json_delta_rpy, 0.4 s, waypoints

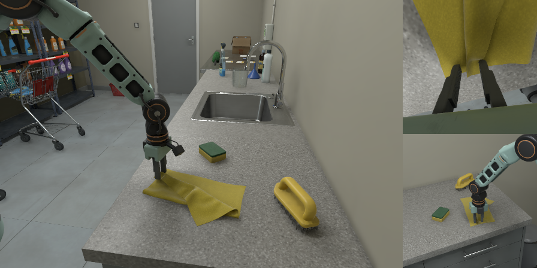R 572 287 4, 0 0 -100, -19 -98 0, 28. Camera 797 -339 464, -14 89 -43, 99 15 0

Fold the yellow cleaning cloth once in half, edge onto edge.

{"arm": {"position": {"x": 0.8, "y": -1.3, "z": 52.8}, "grip": 0.54}}
